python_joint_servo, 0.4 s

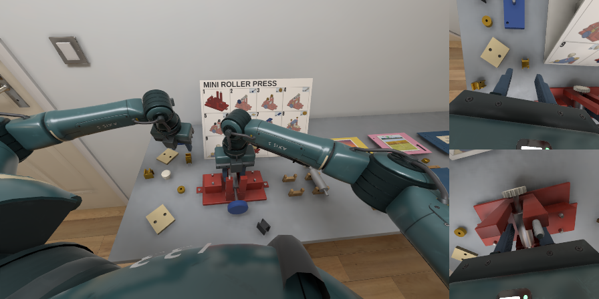R joints 76 -5 -86 74 -104 91 54, 424 106 56, -1 0 -100, 41 -91 0, 42. L joints 68 67 -72 120 -117 83 64, 453 304 106, 34 8 -94, 21 -98 -1, 47. Torso joints 366. Base. Camera 107 27 497, 68 23 -70, 32 -95 0
right.servo_j([1.321, -0.081, -1.508, 1.299, -1.824, 1.588, 0.945])
right.gripper.move(0.042)
left.servo_j([1.187, 1.174, -1.260, 2.090, -2.041, 1.456, 1.116])
left.gripper.move(0.047)
torso.move(0.366)
base.move(0.000, 0.000, 0.000)

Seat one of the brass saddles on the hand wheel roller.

right.servo_j([1.394, 0.056, -1.449, 1.459, -1.787, 1.638, 0.956])
left.servo_j([1.160, 1.046, -1.279, 1.961, -2.141, 1.531, 1.371])
